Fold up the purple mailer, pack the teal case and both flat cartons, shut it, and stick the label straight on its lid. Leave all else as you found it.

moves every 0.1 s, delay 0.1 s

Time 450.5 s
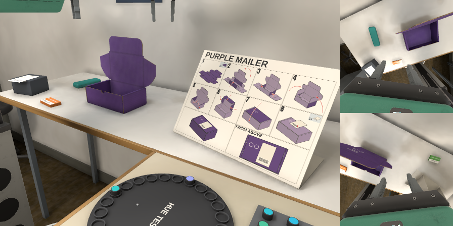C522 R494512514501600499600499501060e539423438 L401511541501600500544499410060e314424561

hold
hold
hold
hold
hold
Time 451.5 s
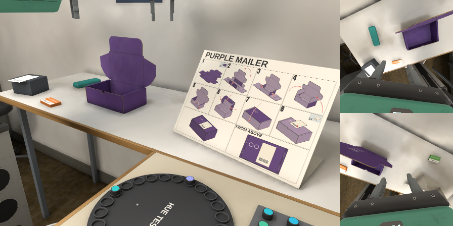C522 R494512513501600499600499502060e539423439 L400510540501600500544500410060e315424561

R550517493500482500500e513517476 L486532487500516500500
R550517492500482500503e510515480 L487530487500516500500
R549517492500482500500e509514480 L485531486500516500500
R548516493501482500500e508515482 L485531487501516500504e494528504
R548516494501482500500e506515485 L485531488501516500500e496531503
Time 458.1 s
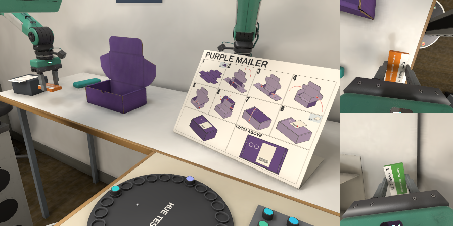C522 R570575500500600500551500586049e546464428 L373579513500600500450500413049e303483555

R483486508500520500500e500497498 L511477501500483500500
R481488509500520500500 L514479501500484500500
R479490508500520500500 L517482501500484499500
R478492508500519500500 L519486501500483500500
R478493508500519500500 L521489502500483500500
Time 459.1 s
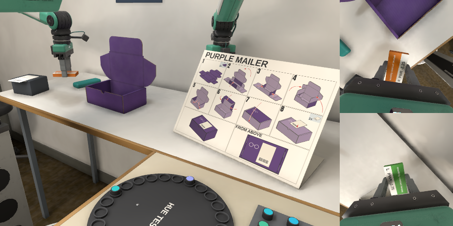C522 R550567510500600500595500532049e546458431 L393566515500600500509500400049e314485559

R477497508500520500500 L524498503500484500500
R477497507500519500500 L525499503500483500500
R476498505500519500500 L525500502500483500500
R476497503500520500500 L525498502500484499500
R476497501500520501500 L524498502500484499500
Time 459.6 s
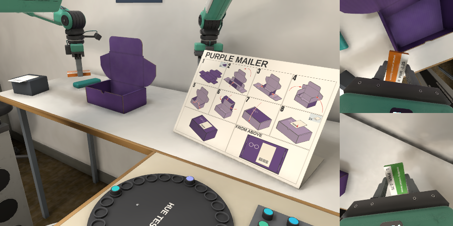C522 R539566514500600500600500496049e544456436 L407565516500600500538500408049e326490560

R476497499500520501500e499505502 L524498502501483500500
R476497497500519500500e500507499 L524498502500483500500
R477498493500520500500 L525499502500484500500
R477498491500520500500 L524500503500484499500
R478498489500520500500 L524502503501483499500
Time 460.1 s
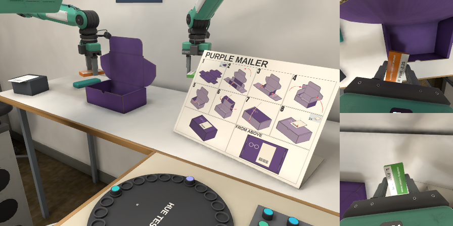C522 R527565513500600500592500461049e544457436 L420565518500600500564500423049e337495559

R478498485500518500500 L523505503500483500500e521508496
R473499475500512500500 L522512502500486500500e522509495
R467499465500506500500 L521520502500489500500
R463499458e505499483 L515532501501494499500
R462498456e505504480 L509540501501498499500
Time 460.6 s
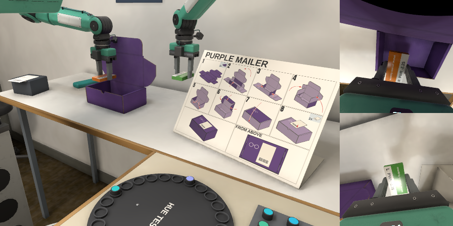C522 R513565501500600500581500442049e546456431 L432572519499600500581500442049e347501556

R463499456e505512476 L503546501
R464500456e503513480 L500545502
R467500460e502509485 L499538501
R471499466e501505491 L498528500500500500515
R482499480 L498515500
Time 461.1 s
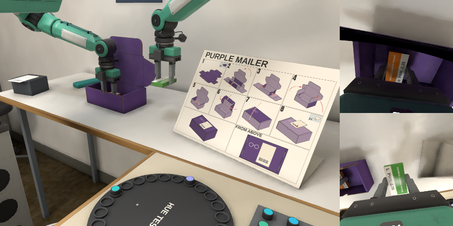C522 R495564479500600500581500442049e548460420 L434594520500600500581500442051e350510550

hold
hold
R499499500 L500495500
L499477499
R497499501 L497456498
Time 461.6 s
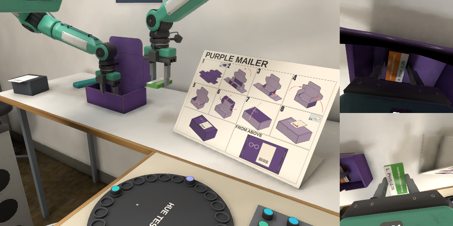C522 R492564476500600500581500442049e548461419 L434595520500600500581500442064e351511549

R486499509 L494446499
R473499519 L490447501500500500503e490476516
R466499525 L479457510499501500500
R465500526 L467467519499502500500
R466500524e485507542 L457481525
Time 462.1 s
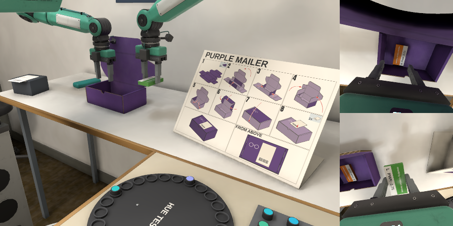C522 R482565484500600500581500442049e545464430 L428571522500600500581500441067e345501556

R466499523 L453491526500502500500
R466499524 L452497528
R466499524 L453498528500502500504e452479499
R467500524 L453498529
R468501524 L453498529500502501500
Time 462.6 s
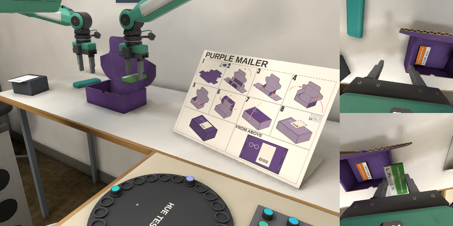C522 R464565497500600500581500442049e537468451 L405567537501600500579499439071e319491558

R469506523e475510533 L454499529
R471513521e475512530 L456498530501502500504
R479524516 L464498537
R487533510 L475499543500502500500
R495538505 L492500549
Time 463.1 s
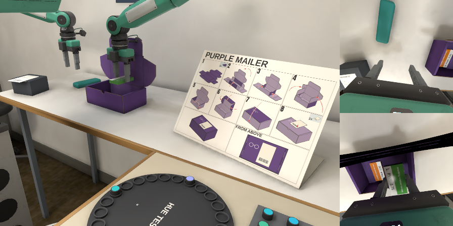C522 R450572509500600499581500442049e525475467 L383567556500600500577500436075e297481553

R500540502e488523503 L506502550500502501500e516497509
R502540500e489522501 L514509549e526503512
R502537500e489521501 L516518545501502500500e529509511
R501530499 L513530538
R500522499501500500515 L509536529
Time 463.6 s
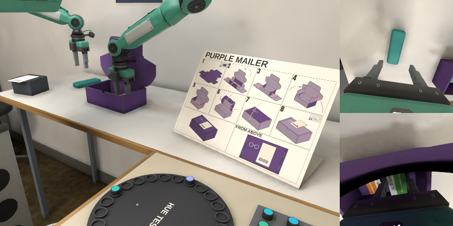C522 R450593510500600499581500442049e518487468 L388572581500600500575500434075e303480557

R500511498 L505526515
R500504498
hold
R500495498 L500499497
R500478498
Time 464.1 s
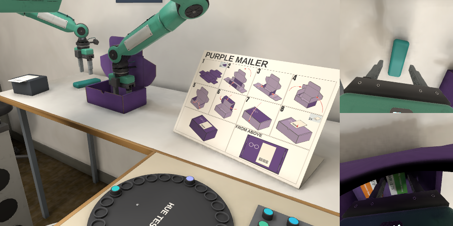C522 R450597510500600500581500442064e517491468 L390581587500600500575500434075e310486557

R499460497e511476502
R499450496e513470502
R501450493500499500500e514470499
R508454487500494500500e517470493
R516460479499489500500
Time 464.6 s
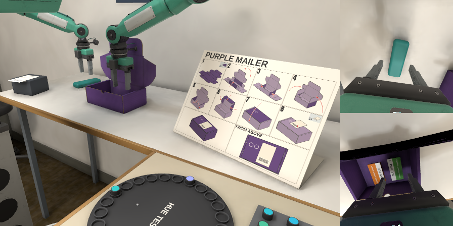C522 R450574507500600501583500445064e524477466 L390581587500600500575500434075e310486557

R525469472499486500500
R531478467500485500497
R534484464500485500500e527476465
R534487464500486500500
R533488464499486499500
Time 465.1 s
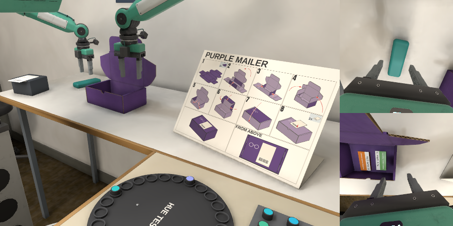C522 R464563493500600501594501466061e536466454 L390581587500600500575500434075e310486557

R533488464499486499500
R533487465500486500500e520488448
R531488467500487500500e519493443
R520492477500492500500
hold
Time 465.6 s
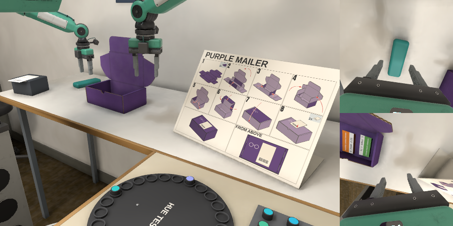C522 R481557475500600501599500489061e547459428 L390581587500600500575500434075e311486557

hold
R499500501
hold
hold
R500500497 L500497498
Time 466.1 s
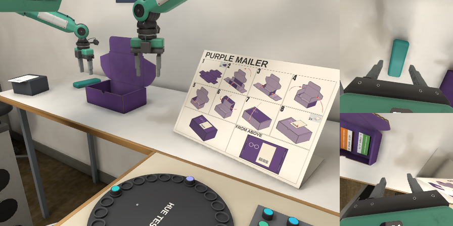C522 R481557475500600500600500490061e547458424 L390582587500600500575500434075e311486557

R501500497 L500497498
hold
hold
hold
L501510497500501500500
L501520496500502500497
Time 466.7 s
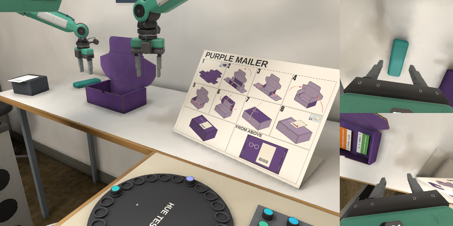C522 R482557474500600500600500490061e547458423 L390581587500600500575500434075e310486557

L501526496500502500500
L500525498500501500497
L500523498
L499519499
L500511499
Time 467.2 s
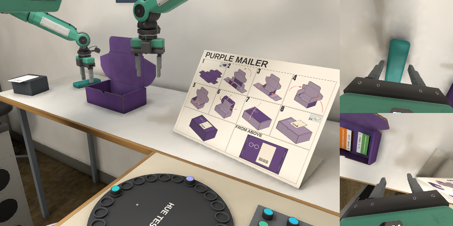C522 R482557474500600500600500490061e547458423 L390594586500600500573500432069e315493556

hold
hold
L499499499500500500497
hold
L499499499500500500497
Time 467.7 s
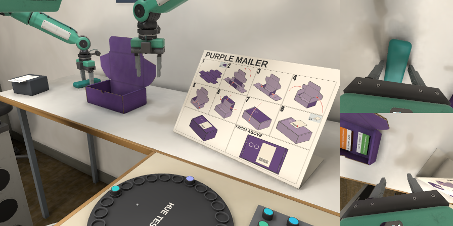C522 R482557474500600500600500490061e547458423 L390596586500600500573500432066e316494556

hold
L499499499500500500497
hold
L500499499501500500497
hold
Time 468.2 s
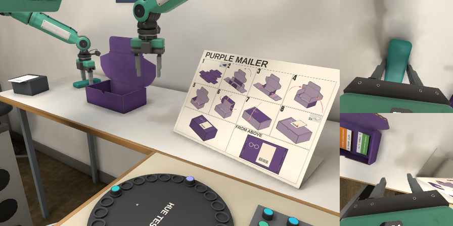C522 R482557474500600500600500490061e547458423 L390596586500600500573500432060e316494556

L499499499500500500497
hold
L499499499500500500497
L500499499
L500497499
L500489499500500500497e500493504
